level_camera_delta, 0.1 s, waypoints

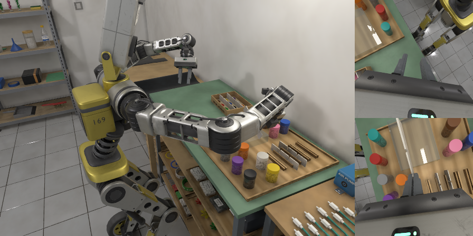R 298 563 837, -14 88 45, 95 -1 32, 2. L 10 488 1172, -15 84 -53, -95 3 31, 34. Base. Camera 705, -2 51 86, 100 5 0

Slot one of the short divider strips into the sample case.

R460490550530504510498 L540500470480474504500 B500500500
